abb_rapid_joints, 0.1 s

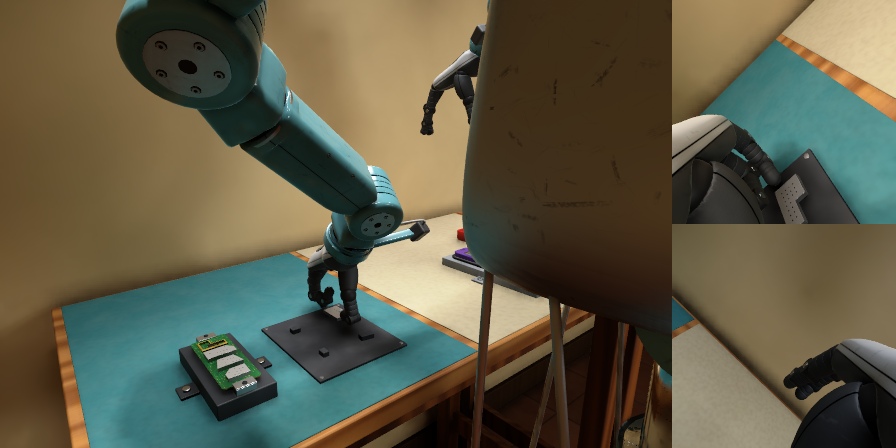R joints 25 27 -9 112 23 -92 18, 491 -285 266, 0 0 -100, 100 0 0, 96, tips 15 -12 123, 21 106 124, 4 106 125. L joints 59 7 -117 71 18 -56 107, 445 28 8, 0 0 -100, -100 1 0, 25, tips 16 -19 106, 16 -74 108, 6 -43 74. Torso joints 471. Base. Camera -50 381 318, 78 -57 -26, -60 -80 -3
T_ROB_R: MoveAbsJ [24.6,26.9,-9.0,112.5,23.3,-92.4,17.5], vmax, fine, tool0;
T_ROB_R: g_MoveTo 96.0;
T_ROB_R: Set_thumb [15.0,-12.0,123.1];
T_ROB_R: Set_index [21.2,105.6,124.3];
T_ROB_R: Set_middle [4.0,106.3,125.3];
T_ROB_L: MoveAbsJ [59.4,7.5,-116.8,71.4,17.8,-56.4,106.9], vmax, fine, tool0;
T_ROB_L: g_MoveTo 24.8;
T_ROB_L: Set_thumb [16.2,-19.2,106.5];
T_ROB_L: Set_index [16.3,-74.5,107.6];
T_ROB_L: Set_middle [6.0,-43.4,73.9];
Set_torso [471.3];
Set_base [0.0,0.0,0.0];

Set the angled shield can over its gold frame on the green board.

T_ROB_L: MoveAbsJ [59.1,7.3,-116.7,70.7,17.5,-56.0,106.9], vmax, fine, tool0;
T_ROB_L: g_MoveTo 25.0;
T_ROB_L: Set_thumb [16.2,-19.1,106.5];
T_ROB_L: Set_index [16.2,-74.4,107.6];
T_ROB_L: Set_middle [5.7,-43.6,73.4];
Set_base [0.0,0.1,0.0];
